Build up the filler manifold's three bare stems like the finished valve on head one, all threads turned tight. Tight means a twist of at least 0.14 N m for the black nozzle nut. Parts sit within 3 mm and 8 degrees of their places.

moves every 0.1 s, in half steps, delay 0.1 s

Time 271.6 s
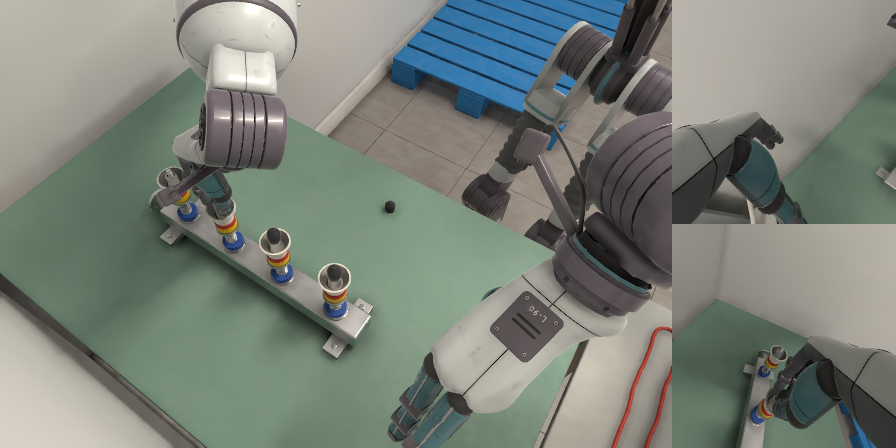C556 R450651363500600500433500575014t523538653i534570655m508574654e467571452 L528618284500600501575499566119t521513652i530370654m506370654e648618295

R501498502500394500500t499496500i500509500m500505500e484464585
R501500502500392500500t498496500
R500500500500392500500t499499500e489476601
R500500500500392500500t500502500m501500500
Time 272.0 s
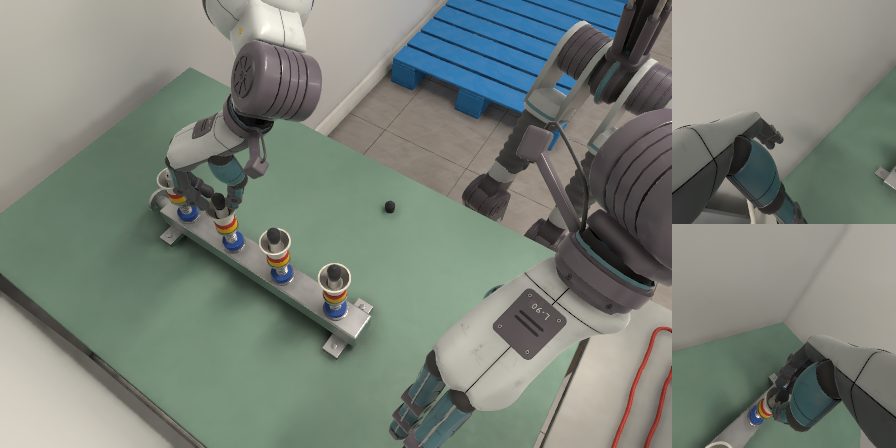C556 R450651363500600501400500508024t521534653i534579655m508579654e464564468 L528617284500600501575499566119t521513652i530370654m506370654e648618295

R501498498498392499500t500502500e499486604
R502498501498398499500
R502496501498408499500e504488572
R501502502498416499500
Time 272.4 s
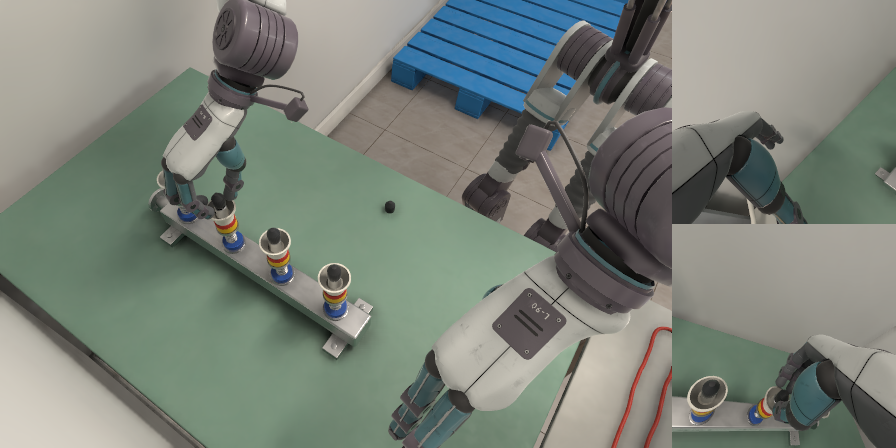C556 R451651363500600502422501437023t521536653i534580655m509579654e464561488 L528617284500600501575499566119t521513652i530370654m506370654e648617295

R498498499498428499500
R498498499499438498500e503486520
R501498498499444498500
R501498498498448499500
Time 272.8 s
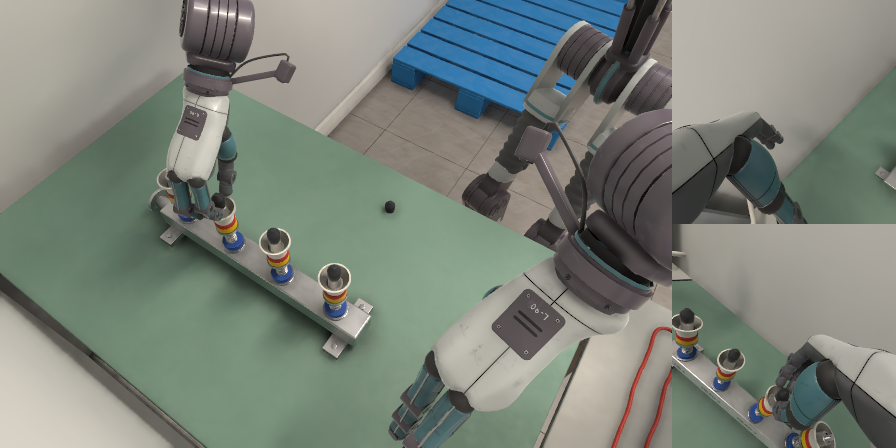C556 R451651363500600502462501407023t521536653i534580655m509579654e464558495 L528617284500600501575499566119t521513652i530370654m506370654e648618295

R500500500498448499500
R498498499498448499500
R501498498498448499500e498546499
R501500498498448499500e499570498
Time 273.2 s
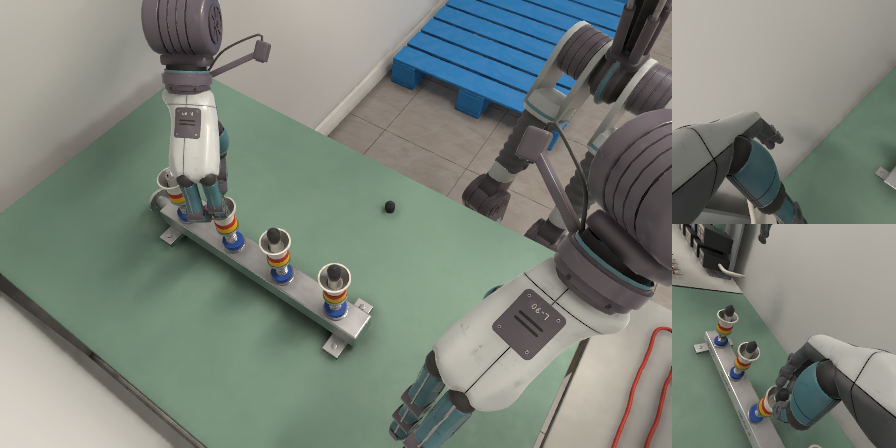C556 R451650363499600501499500400023t521536653i534580655m509579654e464560495 L528617284500600501575499566119t521513652i530370654m506370654e648617295

R500502500501442498500e501586488
R500500500501432498500e505594470
R501502498500424500500t500501500i500498500e506594450
R502504499502414501500t500505500i500495500m500496501
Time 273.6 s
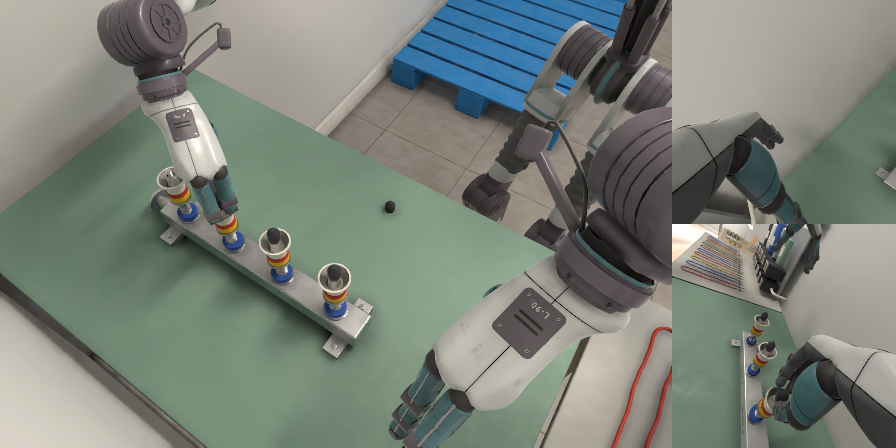C556 R451650363499600500537500407023t521536653i534580655m509579654e464576493 L528617284500600501575499566119t521513652i530370654m506370654e648617295

R501502498502406501500i500494500m500496500
R501498496502430499500t500505500i500494500m500495500
R503500497502470499500t500499500i500494500m500494500
Ri500494500
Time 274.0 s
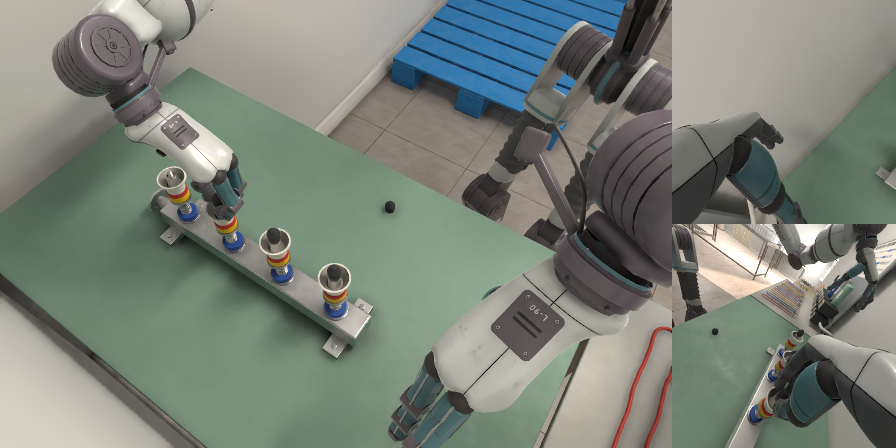C556 R451651363500600499583499444015t522539654i534574655m509575654e465586477 L528617284500600501575499566119t521513652i530370654m506370654e648617295

Ri500493500m500495500
Rt500503499i500498499m500499499
R498500499502530501500t500509498i499497498m499497498
R498500499502570501500t501514496i498495497m499495497
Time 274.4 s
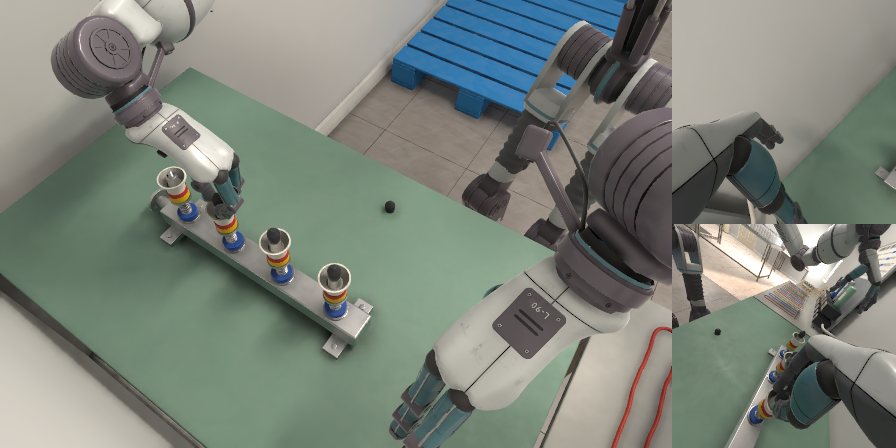C556 R451650362500600500583500445012t521537654i534569655m509570655e465586476 L528617284500600501575499566119t521513652i530370654m506370654e648618295

R498498501499586502500t502517495i498493497m499494497e497474589
R499498502496582501500t502515496m500495498
R500496500496578501500i498491497e500466565
R500498500498570499500
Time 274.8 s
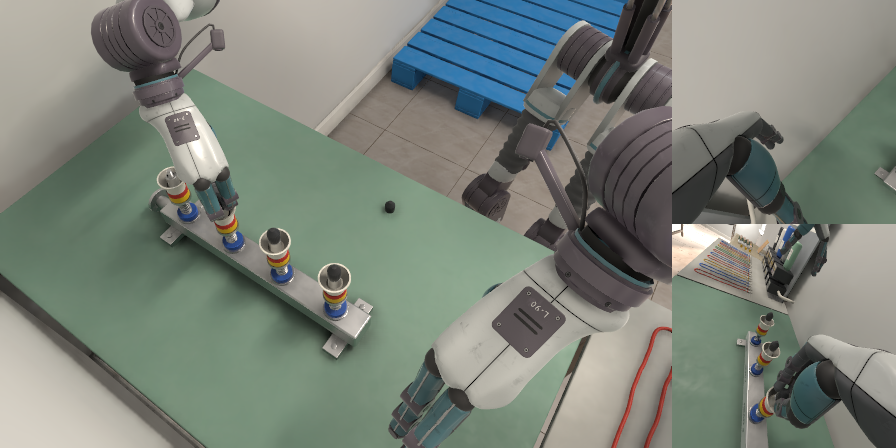C556 R451651363500600501537501407008t521541653i534570655m509569654e465582491 L528617284500600501575499566119t521513652i530370654m506370654e648618295

R500498500498562501500
R500496500498560501500e500466523
R499498502498558499500
R499498502500558500500e500478506
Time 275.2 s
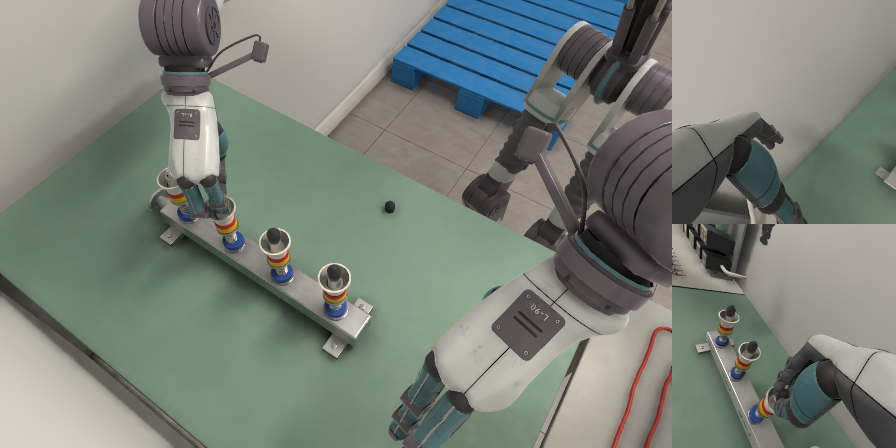C556 R451651363500600501491501400009t521540653i534570655m509569654e465575499 L528617284500600501575499566119t521513652i530370654m506370654e648618295

R500498500499560502500
R500498500499562502500
R500498500500568500500
R498498499500576500500e496510465
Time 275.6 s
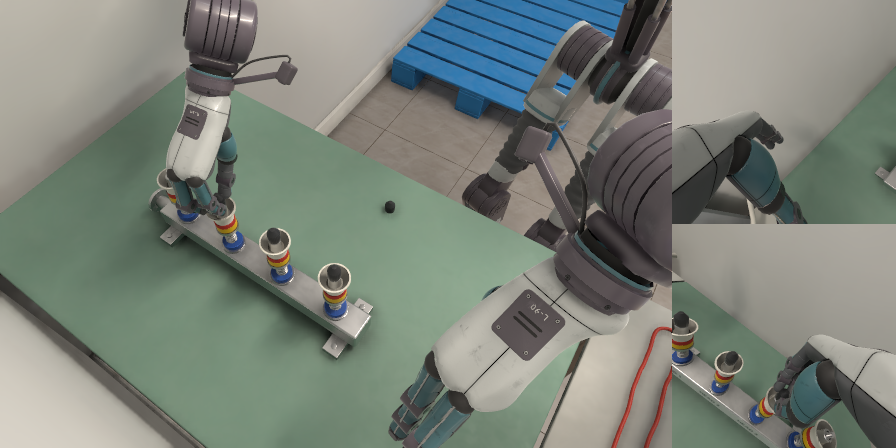C556 R451651363501600500448500414009t521541653i534570655m509569654e465574499 L528618284500600501575499566119t521513652i530370654m506370654e648617296

R498498499501582502500
R500498500501592502500
R500498500502602501500e497516412
R500498500502606501500
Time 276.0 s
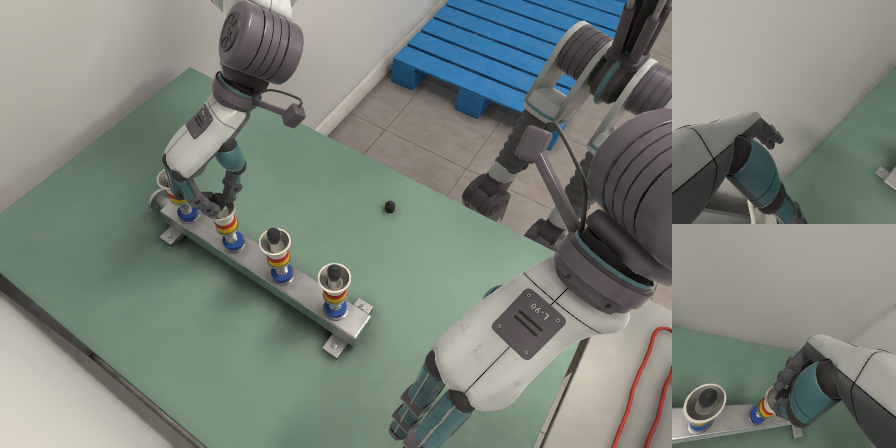C556 R451651363501600499411500454009t521540653i534570655m509569654e464577490 L528617284500600501575499566119t521513652i530370654m506370654e648618295

R500498500504606501500e507520390
R500498500504606501500e512520389
R502500501504606499500t502510497i499494498m500496498e512490389
R502500501504606499500t501503499i500499499m500499499e512452389
